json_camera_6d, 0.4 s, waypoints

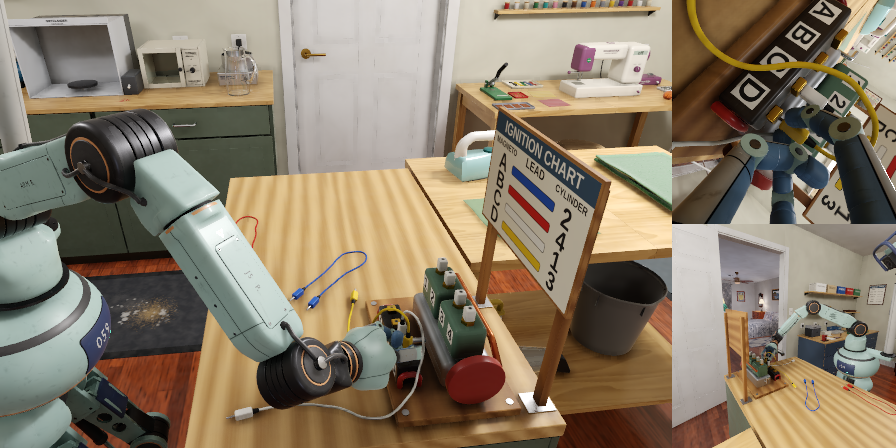R 111 205 797, 64 8 76, 32 -93 -17, 18, tips 0 28 103, 12 3 145, -11 4 145. Base. Camera 1514, -1 -87 -50
{"arm": {"position": [0.111, 0.205, 0.797], "rotation": [-0.698, -0.354, 0.622, 0.319, -0.932, -0.172], "gripper": 0.018, "thumb": [0.000, 0.028, 0.103], "index": [0.012, 0.003, 0.145], "middle": [-0.011, 0.004, 0.145]}, "base": [0.000, 0.000, 0.000]}

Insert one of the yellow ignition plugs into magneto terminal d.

{"arm": {"position": [0.111, 0.210, 0.803], "rotation": [-0.515, -0.431, 0.741, 0.389, -0.888, -0.246], "gripper": 0.021, "thumb": [0.000, 0.028, 0.103], "index": [-0.013, -0.004, 0.130], "middle": [0.013, -0.004, 0.131]}, "base": [0.000, 0.000, 0.000]}
